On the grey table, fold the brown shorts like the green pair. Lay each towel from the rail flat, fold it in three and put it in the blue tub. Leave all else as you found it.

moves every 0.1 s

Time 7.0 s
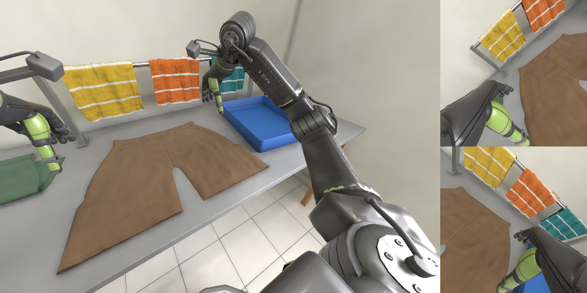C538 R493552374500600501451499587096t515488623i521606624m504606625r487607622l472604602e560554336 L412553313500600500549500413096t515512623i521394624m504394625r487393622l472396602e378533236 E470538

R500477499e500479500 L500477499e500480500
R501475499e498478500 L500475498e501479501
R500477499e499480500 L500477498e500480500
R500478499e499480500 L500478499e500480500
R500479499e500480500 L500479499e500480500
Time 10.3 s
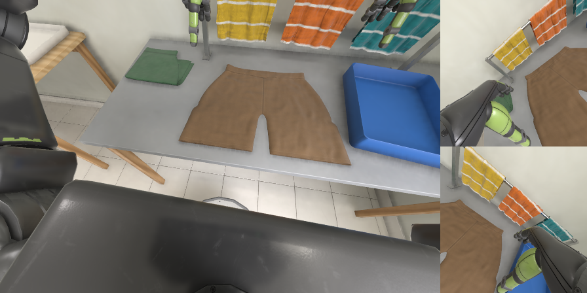C562 R588544347501600500519499598096t515488623i521606624m504606625r487607622l472604602e615544274 L487545352500600500482500402096t515512623i521394624m504394625r487393622l472396602e411524315 E510562

B504496493
B512489479
B521480462
B528473448
B533467439
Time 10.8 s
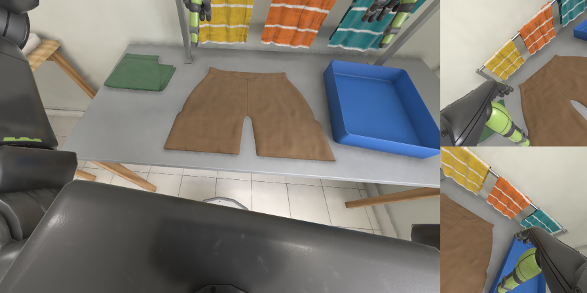C562 R589543347501600501519499598096t515488623i521606624m504606625r487607622l472604602e616544275 L487545352501600500482501402096t515512623i521394624m504394625r487393622l472396602e413524316 E510562

B535465435
B535465436
B531469442
B525475453
B517483467
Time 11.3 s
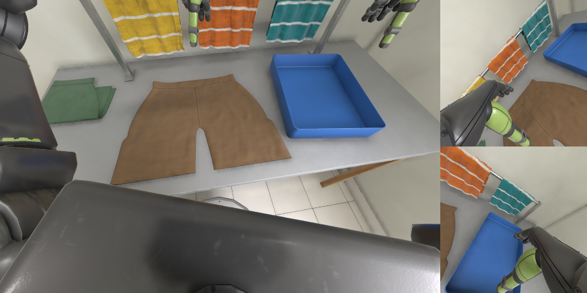C562 R588544347500600500519500598096t515488623i521606624m504606625r487607622l472604602e614544273 L486545351500600500482500402096t515512623i521394624m504394625r487393622l472396602e409524314 E510562

B508492484
hold
hold
hold
hold
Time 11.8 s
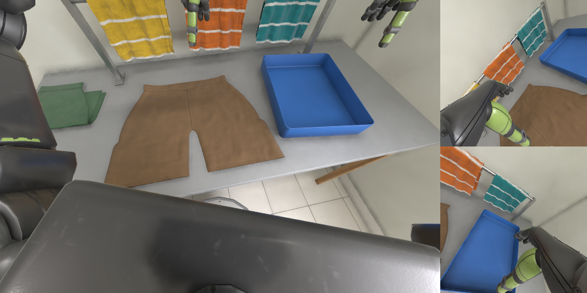C562 R588543347501600501519499598096t515488623i521606624m504606625r487607622l472604602e616544275 L486544352501600500482501402096t515512623i521394624m504394625r487393622l472396602e411524316 E510562

hold
hold
hold
hold
hold
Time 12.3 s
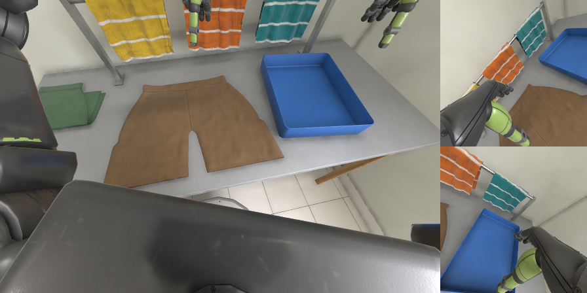C562 R588544347501600500519500598096t515488623i521606624m504606625r487607622l472604602e615544274 L487545352500600500482500402096t515512623i521394624m504394625r487393622l472396602e411524315 E510562

hold
hold
R497500500500500502500
R493501500500499504500
R490503500500499506500
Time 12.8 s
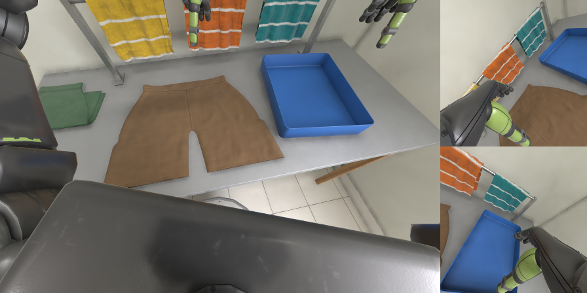C562 R587544347498600500518500598096t515488623i521606624m504606625r487607622l472604602e615545275 L486545352500600500482500402096t515512623i521394624m504394625r487393622l472396602e411524315 E510562

R486504500500499509500e501504499
R483504500500499512500e503505496
R480504499500499515500e503506496
R476504498499498518500e502509498
R473502497498499521500e503508497
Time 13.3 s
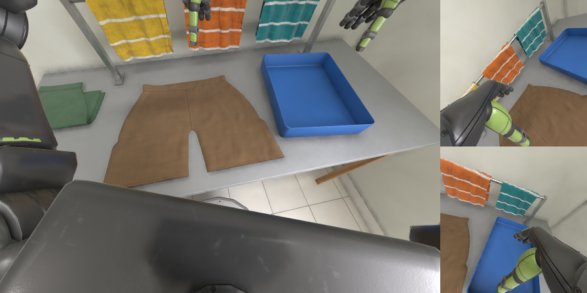C562 R576547348473596500515505599096t515488623i521606624m504606625r487607622l472604602e616548273 L486544352500600500482500402096t515512623i521394624m504394625r487393622l472396602e411524315 E510562

R471500496497500524500e503508496
R470498494496500526500e502511497
R468494493494500529500e503512495
R468490491492501532500e503511495
R471485489489502534500e504511493
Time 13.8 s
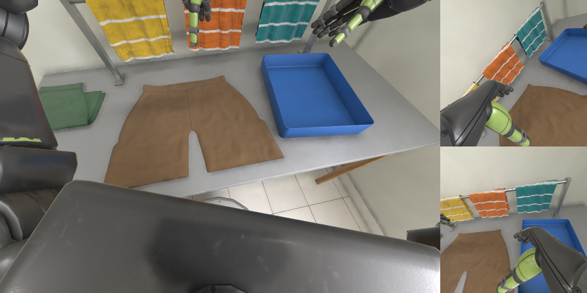C562 R557544345428569492509520598096t515488623i521606624m504606625r487607622l472604602e617553271 L486545352500600500482500402096t515512623i521394624m504394625r487393622l472396602e411524315 E510562

R474479489486502537500e504513492
R478475490484503539500e503513493
R484471490481503540500e503515492
R491466492477503541500e503513492
R499464495474502543500e503514491
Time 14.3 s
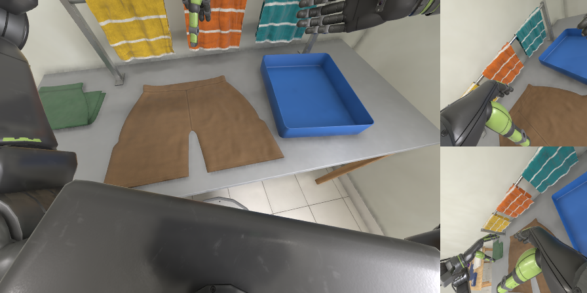C562 R546527340401497487487550586096t515488623i521606624m504606625r487607622l472604602e619560266 L487545352500600500482500402096t515512623i521394624m504394625r487393622l472396602e411524315 E510562

R508464499471502544500e504512489
R517466504469501545500e504512488
R523468508467500545500e503512489
R526472511466498545500e502511491
R526476514467496544500e501508494
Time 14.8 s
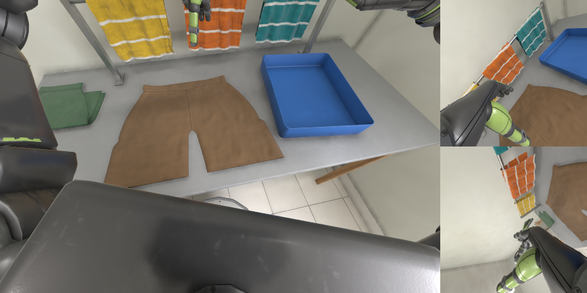C562 R557506344440422514437558551096t515488623i521606624m504606625r487607622l472604602e621566260 L486545352500600500482500402096t515512623i521394624m504394625r487393622l472396602e411524315 E510562

R527482519468496543500e500507496
R527490524469499541500e499506499
R527500529469502539500e499504500
R524513531468503536500e498504502
R519527531466503532500
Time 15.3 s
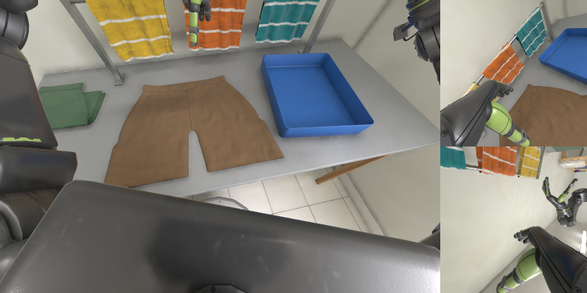C562 R575504360506423564405515527096t515488623i521606624m504606625r487607622l472604602e621569259 L487545352500600500482500402096t515512623i521394624m504394625r487393622l472396602e411524315 E510562

R512539528464502529500
R505549522463501527500e497504503
R497557515462500524500e497505503
R488563506460498520500e498504502
R482564496460497518500e498501503
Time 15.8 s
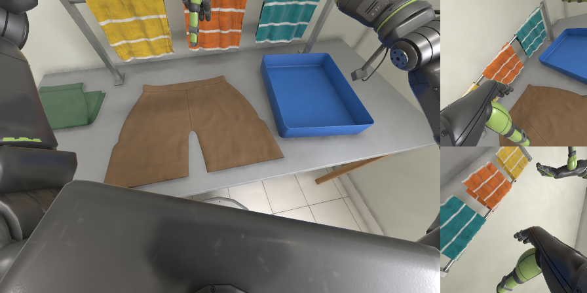C562 R578535372530494595405486529096t515488623i521606624m504606625r487607622l472604602e620571260 L487545352500600500482500402096t515512623i521394624m504394625r487393622l472396602e411524315 E510562

R477563486461495515500e498502502
R474561477461494512500e498503502
R473556469462493509500e498502503
R473550462464492507500e498501503
R473543456466491505500e498501503
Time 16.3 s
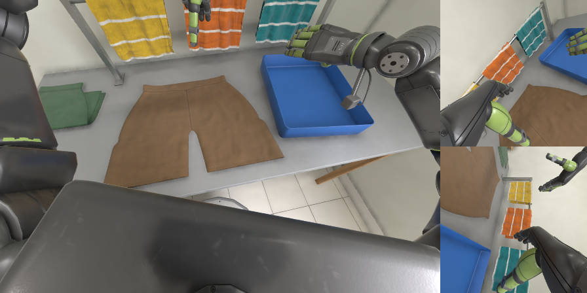C562 R563571359514564576405486529096t515488623i521606624m504606625r487607622l472604602e619572261 L486545352500600500482500402096t515512623i521394624m504394625r487393622l472396602e411524315 E510562

R476536453468491504500e498501503
R480528453471491502500e498502503
R483522453473490501500
R486517455476490500500
R490512458479491500500
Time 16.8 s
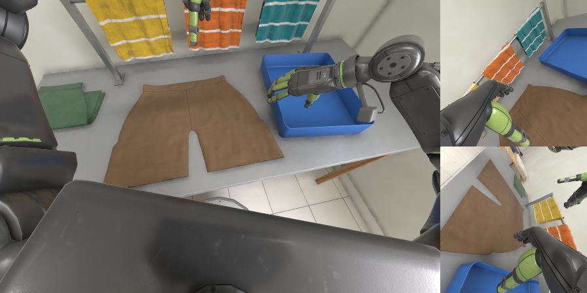C562 R552588332501594533402495517096t515488623i521606624m504606625r487607622l472604602e619573262 L487544352500600500482500402096t515512623i521394624m504394625r487393622l472396602e411524315 E510562

R493508462481491499500
R496505467484492499500
R497503472487493499500e497503502
R498502477489494499500e497504502
R498500482492496499500e498502502
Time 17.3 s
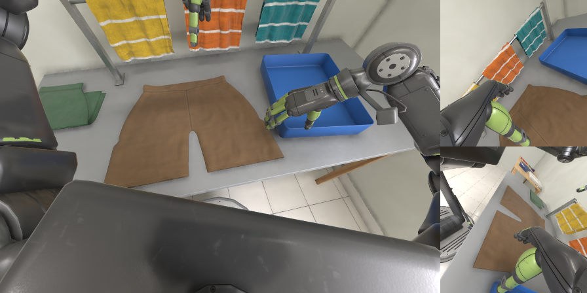C562 R549592314499600505400499503096t515488623i521606624m504606625r487607622l472604602e618574262 L487545352500600500482500402096t515512623i521394624m504394625r487393622l472396602e411524315 E510562

R499500488495497499500
R500499493497498500500
hold
hold
hold
hold
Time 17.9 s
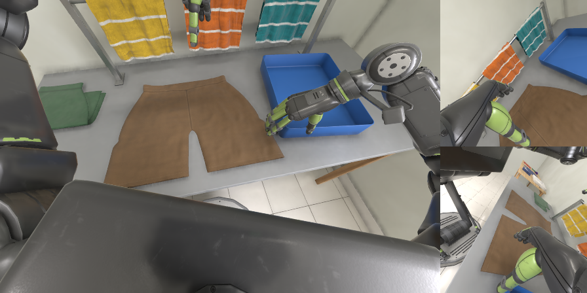C562 R549592310500600500400500500096t515488623i521606624m504606625r487607622l472604602e618574262 L487545352500600500482500402096t515512623i521394624m504394625r487393622l472396602e411524315 E510562

R499499499
R499498499
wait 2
Rt500501500i500499500m500499500r500499500l500499500 L500500500t500499500i500501500m500501500r500501500l500501500
R499500499t500512501i500488501m500488500r500488500l500491505 L501503505500502500500t500489501i500512501m500512500r500512500l500509505
R500501499t500511501i500486501l500492504 L503507511500504500500t500488501i500514501l500508504
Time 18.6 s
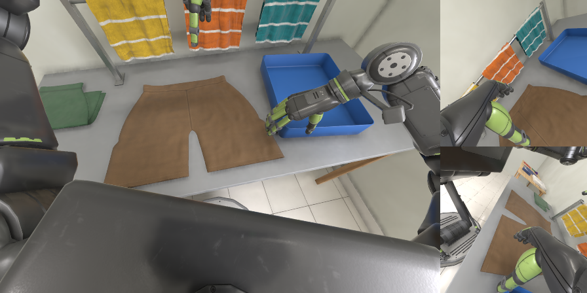C562 R549592310500600500400500500096t515491624i521601625m504603625r488603622l472602604e618574262 L487545353500600500480500402096t515509624i521399625m504397625r488397622l472398604e411525316 E510562

R500502499t500514501i500487501m500488500r500489500 L504513518500506500500t500486501i500513500m500512500r500512500
R501503499t500511500i500495500m500489500r500489500l501490503 L506517524500508500500i500505500m500507500r500507500l501508503
R501504499500500499500t500505500i500496500m500495500r500495500l500494502 L507520528500510500500t500489501i500505501m500503500r500507500l500505502
R500505499t500504500i500497500m500495500r500495500 L507523529501511500500t500496500i500504500m500504500r500504500l500504501
R500506499i500501500m500499500 L507525528501511499500t500499500i500501500m500501500r500504500
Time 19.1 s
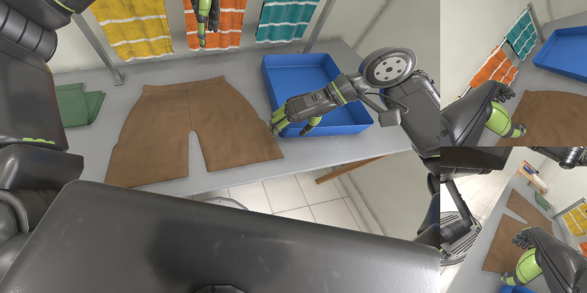C562 R549595310500600500400500500067t515506624i521588626m504588625r488588622l473585610e618574262 L491556367500600500465500406065t515491625i521413626m504410625r488411622l473412609e413532319 E510562

R500506499t500508500i500498500m500498500 L508526527500511499500t500486499i500507500m500505500
R501507499t500501500r500499500 L508526527500512500500t500500499i500501500
R501508499t500506500i500496500m500497500 L507527526501511500500t500491499i500507500m500504500e510514506
R501508499t500497500i500499500m500499500l500500499 L507527524501511500500t500507500i500498500m500501500
R500508499 L506528523501511500500
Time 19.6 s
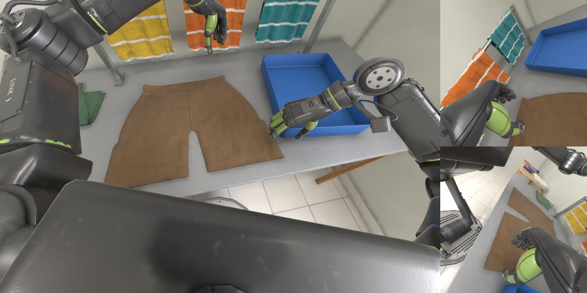C562 R550599310500600500400500500058t515512625i521585626m504585625r488586622l473584611e618576260 L495571382500600500445499416054t515485624i521418626m504415625r488414622l473412609e419541322 E510562

R500509499 L506529522500511499500
R500509499l499506498 L506529522500511499500
R499509499 L506529520501511500500
R499510499 L506529519501510500500
R499511499 L505531518501508500500
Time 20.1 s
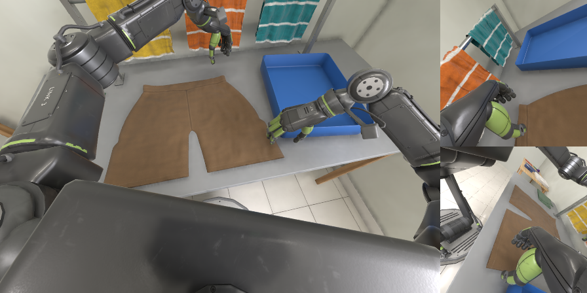C562 R550605310501600500400501500062t515508625i521586626m504585625r488586622l474584610e618578258 L499588394500600499429499430062t515491625i521415626m504415625r488414622l473412609e429551325 E510562

R500511499l499500500 L505532516501507500500
R500512499 L505533515500507500500
R500514499 L505534515500506499500
R499513499l499506498 L504532513501506499500
R499512499l499506498 L503528511501505500500
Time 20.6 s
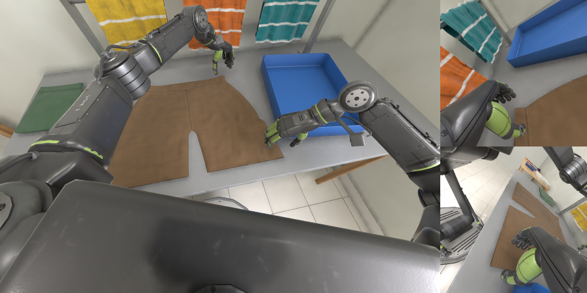C562 R550612310500600500400500500062t515508625i521586626m504585625r488586622l473582611e618581256 L502607403500600499421500439062t515491625i521415626m504415625r488414622l473412609e443560326 E510562

R499509499 L502522507501504500500
R499506499 L501515504501503500500
Rl500500499 L499508502
R499500499
L499498498
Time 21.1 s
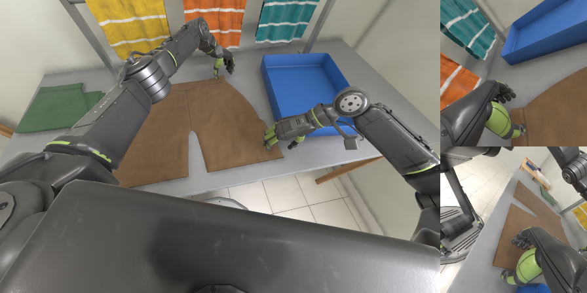C562 R550616310500600500400500500062t515508625i521586626m504585625r488586622l474581611e617582255 L503615406500600500418500443062t515491625i521415626m504415625r488414622l473412609e454561325 E510562

Rl499507498
hold
hold
hold
Rl499500500
hold
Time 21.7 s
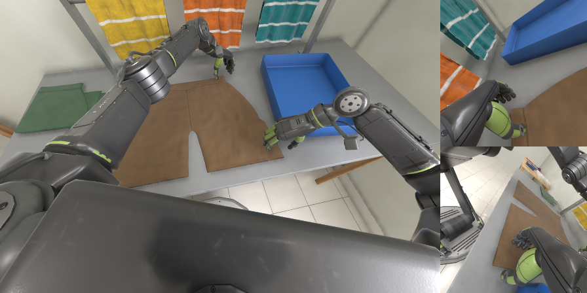C562 R550616310500600500400500500062t515508625i521586626m504585625r488586622l473583611e617582255 L503615406500600500418500443062t515491625i521415626m504415625r488414622l473412609e453561325 E510562

Le506503500
Rl499506498
Rl499506498 Le507506499
hold
Le506505499
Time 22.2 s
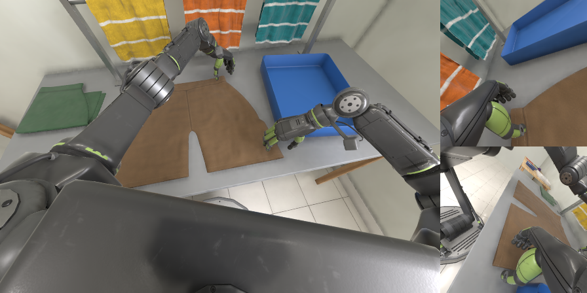C562 R550616310500600500400500500062t515508625i521586626m504585625r488586622l473584611e617582255 L503615406500600500418500443062t515491625i521415626m504415625r488414622l473412609e455564324 E510562

Rl500500499 L499498499
Le507503499
hold
Rl499507498 Le507503499
hold
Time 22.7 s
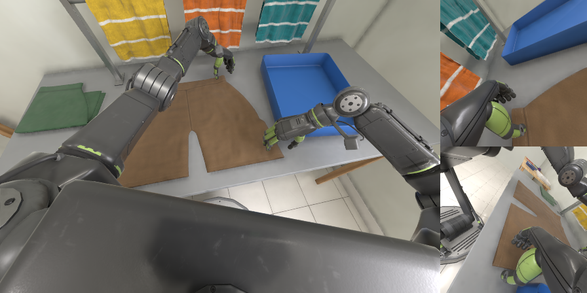C562 R550616310500600500400500500062t515508625i521586626m504585625r488586622l474583611e617582255 L503615406501600500418500443062t515491625i521415626m504415625r488414622l473412609e458566324 E510562

Le507502498
hold
Rl499500500 L499499498e507500499
Le508499499
Rt500503500i500497500m500496500r500497500l499504499 Lt500497500i500502500m500504500r500504500l500504500
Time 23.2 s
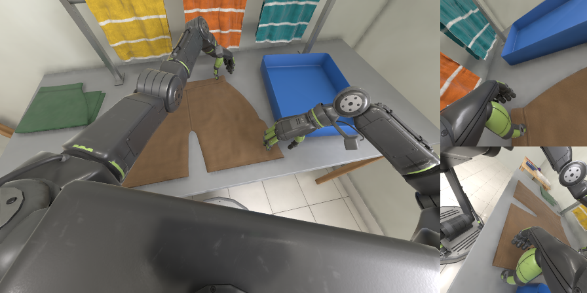C562 R550616310500600500400500500062t515508625i521585626m504585625r488586622l473582611e617582255 L503615406500600500418500443062t515491625i521415626m504415625r488414622l473412609e461567323 E510562

R499500500t500505500i500496500m500495500r500495500l499504498 L499500498t500495500i500503500m500505500r500505500l500505500
R498502500i500496500m500495500r500495500l499503498 L498502498500501500500i500504500m500505500r500505500l500504500
R498503499500499500500t500504500i500496500m500497500r500496500l499501499 L497503499t500496500i500504500m500503500r500504500l500503500
R498503499t500506500i500497500r500497500l499498498 L497503499t500495500
R498504499500499500500t500501500m500499500l499502499 L497504498500501500500t500499500i500502500m500501500
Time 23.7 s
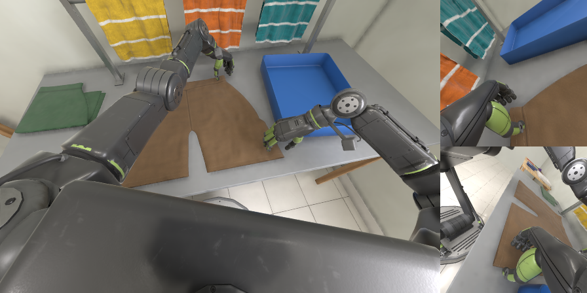C562 R550618310500600500400500499049t515516625i521580626m504580625r488580622l473581611e617583255 L503617406500600500417500444049t515485625i521420626m504421625r488421622l473419609e461566323 E510562

R498504500t500506499i500496499m500497499l500499498 L498504498t500494499i500504499m500503499
R498503500500499500500t500499500i500499500m500499500l500500499 L498503498501501500500t500501500i500501500m500501500
R498503499 L498504497
R498504499500499500500 L497505498500501500500
R498504500 L497504498
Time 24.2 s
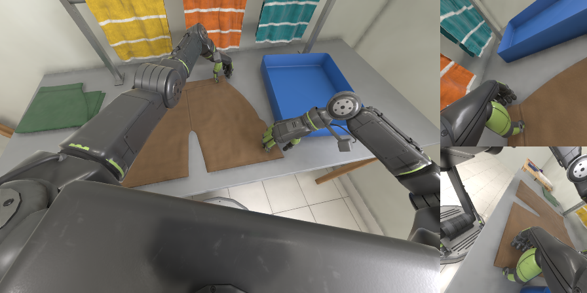C562 R549620310500600500400500497048t515515625i521578626m504578625r488579622l473582609e616584255 L502620406500600500416500445048t515485625i521421626m504422625r488421622l473419609e461564323 E510562

R498504500500499500500 L498503497500501500500
R498504499 L498505496500501500500
R498503499500499500500 L498504496500501500500
R498503499 L498503497
R498502500501499499500 L498503497500501500500
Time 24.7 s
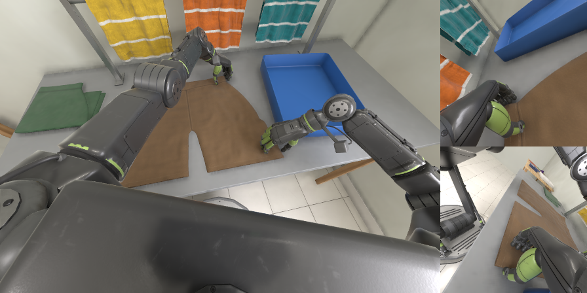C562 R549623310500600500400500496048t515515625i521578626m504578625r488579622l473582609e616585255 L502623405500600500415500447049t515485625i521421626m504422625r488421622l473419609e461563323 E510562

R499501500
L498499498
R500499499500500500500
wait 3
L499500498t499501500
R499501499 L499501498
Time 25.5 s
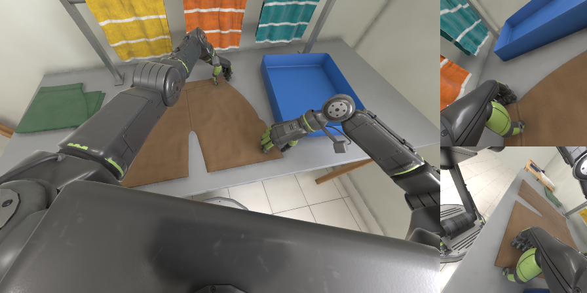C562 R549623310501600500400501495048t515515625i521578626m504578625r488579622l473582609e615585256 L501623405500600500415500447048t515485625i521421626m504422625r488421622l473419609e461563323 E510562

R499502499 L499501498
R499502500 L499502498
R499503500
Rm500501500 L498503498
Ri500501500
Lt501501500
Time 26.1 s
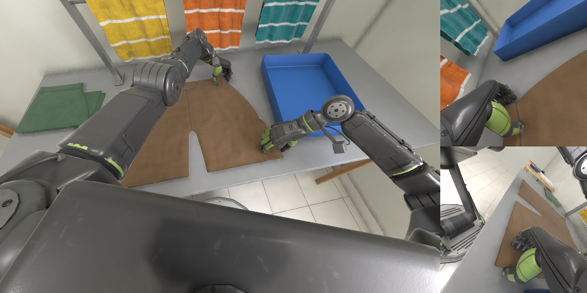C562 R548624311500600500400500495048t515515625i521578625m504578625r488579622l473582609e615586256 L501623405499600500415499447048t514484624i521421626m504422625r488421622l473419609e461562324 E510562

hold
Ri500501500 Lt501502500
Rt500501500i500499500r500499500l500499500 Lt501500500i500502500m500501500r500501500
R499502499500500500500t500505500i500498500m500500501r500494500l500494500 Lt501496500i500503500r500507500l500507500
R498502499499500501500t501514498i500493499m500497500l500494500 L497503498t501489499i500507499m500503499
R498502499499500501500t502525494i500487498m500494499r500495500l500495500 Lt502477496i500512498m500506499
R498502499500500501500t503535489i500480496m500490498r500496500l500496500 L497503498t503466490i500518496m500510498r500503500l500503500
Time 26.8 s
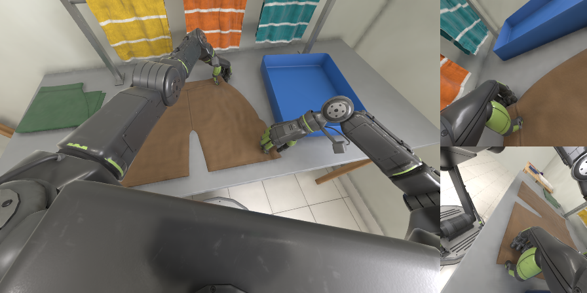C562 R548624311498600500400498495023t516533621i521570624m504573624r488573622l472575609e615586256 L501624405499600500415499447028t516472623i521431624m504426625r488427622l473426609e461562324 E510562

R498501499500500501500t503529489i499481496m500489498r500495500l500495500 Lt503467488i500517495m500511497r500504500l500504500
R498501499t501514495m500492499r500494500l500494500 Lt502480492i499513496m500510498r500507500l500506500
R498501499t500500501i500494499m500495500r500493500l500492500 Lt500497500i499505499m500505500r500507500l500507500
Rt499495503i500496500m500498501r500493500 Lt499503503i500503501m500502501r500506500l500506500
Rt499492504i500498500m500499501r500494500l500495500 Lt499506503i500502501m500501501r500505500l500505500
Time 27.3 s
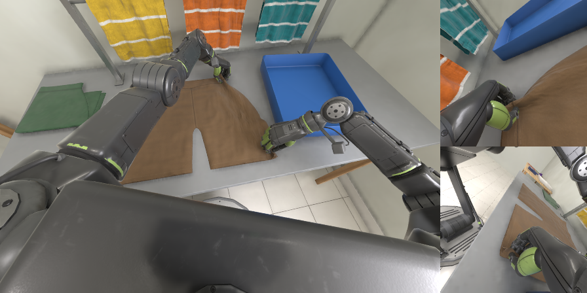C562 R547624311497600500400497495002t516545619i520560623m504564623r488563622l472566609e615586255 L501624405500600500415500447005t517457619i521439624m504435624r488436622l473434609e461563324 E510562

R499501499t499491504i500500501m500500501l500496500 Lt499507503i500501501r500504500l500504500
Rt499491503i501502501r500498500 Lt499507503i500499501m500501501r500504500l500503500e501488502
Rt499492503m500501501r500498500 Lt499506503l500502500
Rt499493503l500499500 Lt499506502i500498501
Rt500493503i500503501m500501501 Lr500502500l500502500
hold
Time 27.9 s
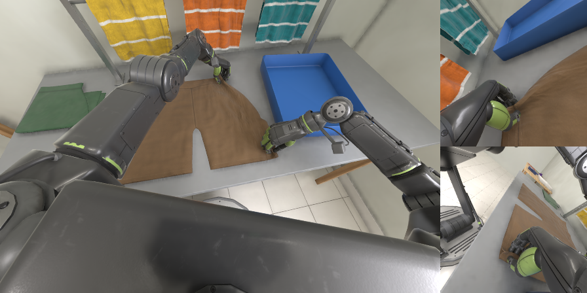C562 R547624311497600500400497495008t516539622i521562624m504563624r488560622l472562609e615586256 L501624405500600500415500447011t515464622i521439625m504437625r488441622l472439609e461559324 E510562

Rl500499500 Lt500505501
Rt500493502i500501501r500499500 Lt500505502
R499502499t500497501i500499500m500499500 Lt500500501i500501500m500501500
Rt500501500i500497499m500498500 Lt500496499i500503499m500502499
R499502499i500497499 L498503498t501493498i500505498m500503499
Rr500499500l500499500 Lt501496499i500503499m500502500r500501500l500501500
Rt500499500i500499500 Lt500499500
Rt500498501 Li500501500
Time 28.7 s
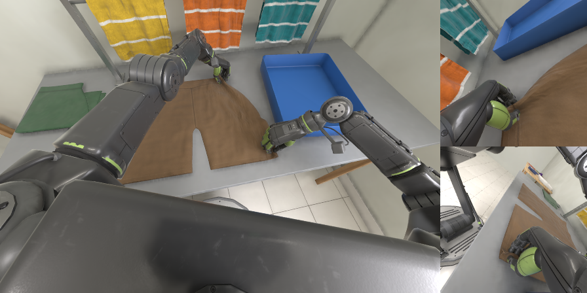C562 R547624311497600500400497495006t516539622i521559624m504562624r488558622l472560609e615586256 L501624405500600500415500447006t516461622i521441624m504439624r488442622l472441609e461559324 E510562

Rt500497501i500501500 Lt500502501
R498502499t501505499i500496500m500498500 L499502499t501494498i500504499m500502499e498518498
Rt502517493i500490497m500495498 L499502497t502482493i499511497m500505498e496542493
R498502499t504527486i499484494m500492497r500499500 L498502494t504472486i499516494m500508497r500501499e495544491
Rt503525486i499484493m500492497r500498500l501498500 Lm500508497l500501500e498522493
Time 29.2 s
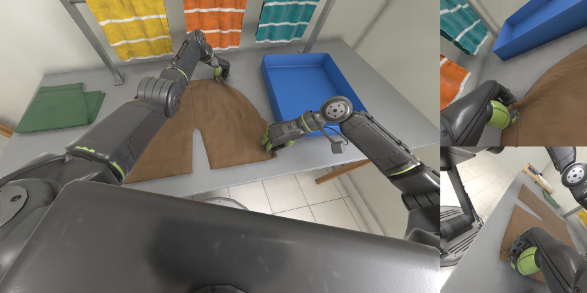C562 R547624311497600500400497495000t516544620i521557624m504557623r488558622l472560609e615587256 L501623404500600500415500447001t515458621i520442624m504441624r488443622l472441609e460571322 E510562

R499501498 Lt504474486i500517493m500509497r500502500l500502500
Rt504524487m500494498r500498499l500498500 Lr500502500
Ri499483493r500498499l500498500 Lt504474486i499518493m501509497r500503500l500502500
Rt504524487 Lt504474486m501510496l500502500
Rt504525487i499482493m501494498r500498500
Rm501493498l500499500 Lt504473486i497518492r500502500
Rr500498500l500499500 Lm501511496l500501500
R499501498t504526486i498481492m500492497r500497500l500498500 L499501498
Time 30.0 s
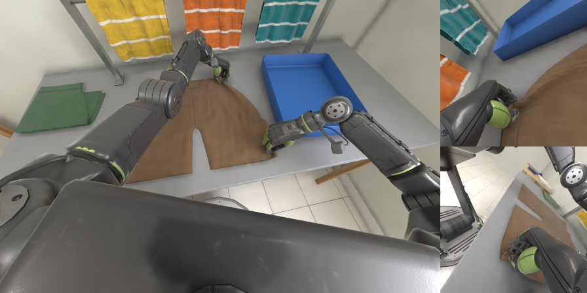C562 R547624311497600500400497495000t516545621i522557625m504556624r487555622l472556609e615587256 L500624404500600500415500447000t516457621i523443625m504441625r488446622l472444609e460572322 E510562

R498498498 L498499498t504472485i497519492
R497493498 L497495497r500501500l500501500
R495488499500500499500i496480492m501492497l500499500 L495491497i497520492
R494484499r500498499 L494488498m500512495
R493481498500500499500t504526485m501491496 L494485498i498520491r500501500
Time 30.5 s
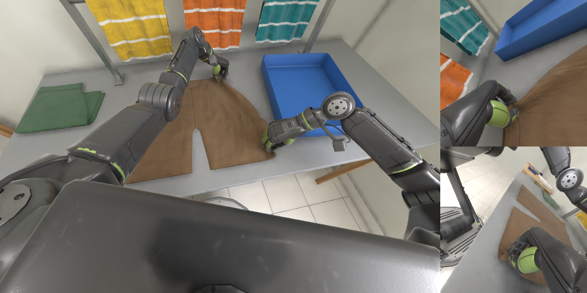C562 R545619310498600500400498495000t514546621i519558626m504555624r487553622l472554609e615585257 L499621403500600500415499447000t515457622i520443625m504442625r487447622l472446609e459574321 E510562

R493480498i501478490l500499500 L495484498t504471484i500521491r500501500l500501500
R493480499500500499500 L495484498
R494482499r500499500 L494485498
R495483499500500499500i499478490m500491496 L495486499m501511495r500501500
R495485498 L496488499
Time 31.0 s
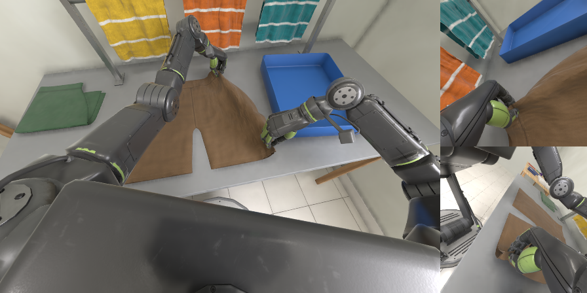C562 R542610310499600500400499495000t516547621i521558626m504555624r487552622l472553609e614583262 L497613403500600500415499447000t514457622i516443625m504443625r487448622l472447609e457575321 E510562

R496489498 L497490499
R497493499r500499500 L497493498
Rt504527485
R499498499
Rm501491496l500499500
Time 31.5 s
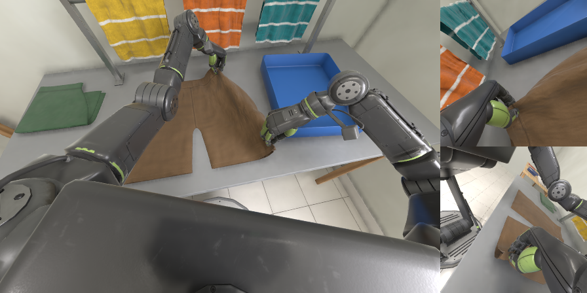C562 R541606310500600500400500495000t515547621i521558626m504555625r487551622l472553609e614582263 L496610403500600500415500447000t514457622i516443625m504443625r487449622l472447609e457574321 E510562

Lt505470484
Ri499477490r500499500
hold
R500499499500500499500 L499498498
Rt504527484m501490495 L499497498m501512495
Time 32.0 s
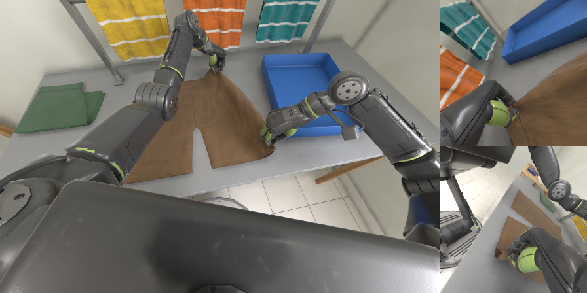C562 R541606310500600500400500495000t516547621i521558626m504555625r487551622l472552609e613582263 L496610403500600500415500447000t514457622i516442625m504442625r487449622l472447609e457575321 E510562

Ll501501500
hold
Lr500501499
hold
R497495499 L498497499
R495489499 L497495498
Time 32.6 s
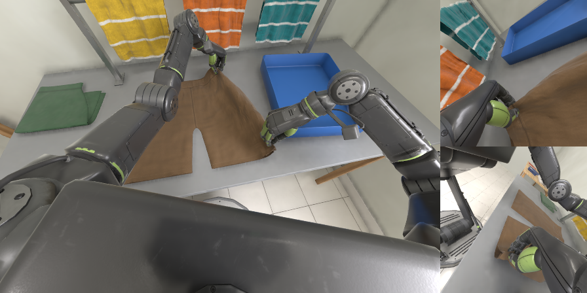C562 R541606309500600500400500495000t516547621i521558626m505555625r487551622l472552609e613581264 L495610403500600500415499447000t514457622i516442625m504443626r487449621l473448609e456575321 E510562

R492483498 L496493498
R489477497 L495491497
R486473496 L494488497
R483470495 L493488497
R481471495 L493488497
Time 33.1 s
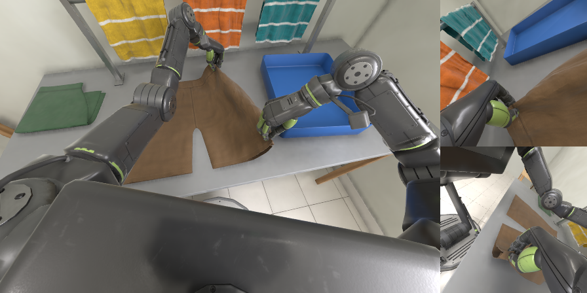C562 R534593308500600500400500495000t516547621i521558626m505555625r487551622l472552609e610577271 L493605402500600500415500447000t514457622i516442625m504443626r487449621l473448609e455575321 E510562

R481472495 L493488497
R480473494 L493488497
R478474494 L493489497
R477476494 L492489497
R476477494 L492490497
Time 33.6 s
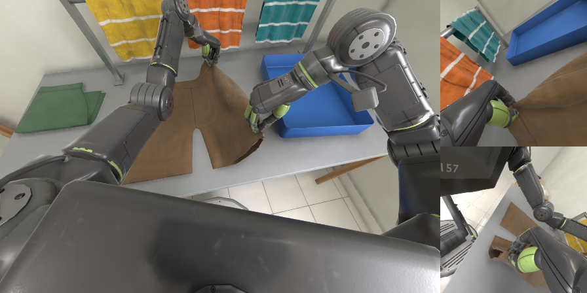C562 R523579306500600500400500495000t516547621i521558626m505555625r487551622l472552609e603571283 L489599401500600500415500447000t514457622i516442625m504443626r487449621l473448609e453575322 E510562

R474478493 L492489498
R473479493 L492490497
R474481493 L492490497
R475484494 L493492497
R479487495 L494493498
